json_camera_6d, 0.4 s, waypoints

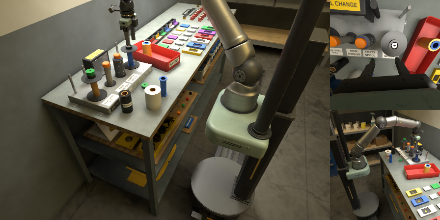R -180 -367 1113, 1 74 67, 28 -64 71, 58. Base. Camera 1546, -1 -74 -67
{"arm": {"position": [-0.180, -0.367, 1.113], "rotation": [-0.960, -0.180, 0.216, 0.281, -0.644, 0.711], "gripper": 0.058}, "base": [0.000, 0.000, 0.000]}

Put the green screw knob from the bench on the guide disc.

{"arm": {"position": [-0.131, -0.263, 1.091], "rotation": [-0.968, -0.158, 0.197, 0.252, -0.648, 0.719], "gripper": 0.058}, "base": [0.000, 0.000, 0.000]}
